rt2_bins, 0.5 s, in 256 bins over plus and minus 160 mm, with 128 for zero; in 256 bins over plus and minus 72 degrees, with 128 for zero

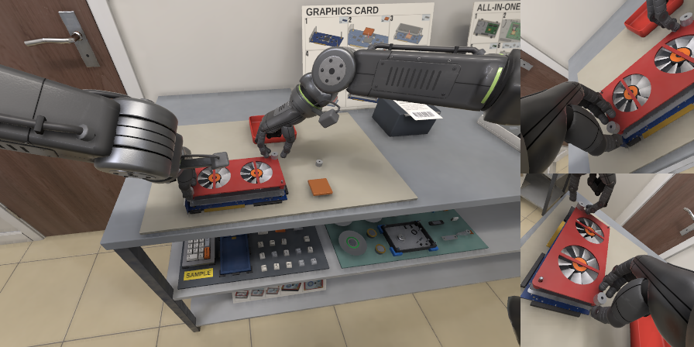R 513 -98 66, -1 -2 -100, 31 95 -2, 22, tips 14 22 105, 20 58 105, 5 56 105, -8 34 50, -18 33 46. L 430 81 67, -2 0 -100, -100 -9 2, 23, tips 12 -21 104, 20 -57 106, 5 -56 106, -8 -34 51, -18 -33 45. Base. Camera 134 -13 386, 70 -10 -71, -14 -99 0

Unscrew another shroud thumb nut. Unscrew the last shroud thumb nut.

0 128 128 128 128 128 26 184 128 128 128 128 127 128 128 128 128 128 128 130 128 128 130 128 129 128 128 128 25 183 128 127 128 128 128 128 128 128 128 128 128 130 128 128 129 128 128 128
